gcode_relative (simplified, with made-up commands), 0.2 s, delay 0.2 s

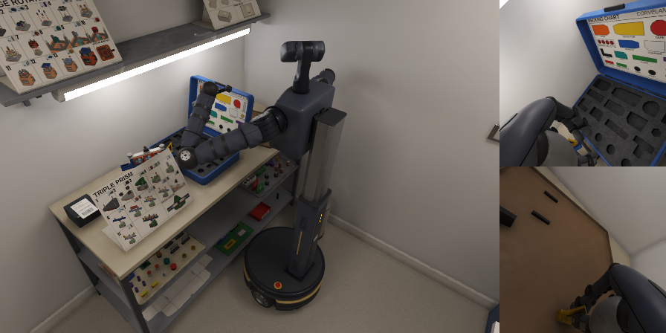R 493 -416 49, 6 -15 -99, 100 -5 6, 0, tips 14 37 125, 23 50 125, 6 55 125, -10 40 65, -21 39 58. L 437 202 389, -1 0 -100, -94 34 1, 21, tips 15 -29 125, 24 -65 125, 7 -65 125, -10 -41 66, -21 -39 60. Base. Camera -553 1118 1192, 47 -61 -64, -78 -63 2

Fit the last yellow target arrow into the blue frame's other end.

T1 G91 G1 X1.0 Y-0.1 Z22.4 A0.0 B-1.4 C-1.4 S0.0
T1 M100 (ring) 0.0 0.0 -1.0
T1 M100 (little) 0.0 0.5 -1.1
T2 G91 G1 X0.0 Y0.0 Z0.0 A0.0 B0.0 C0.0 S21.5
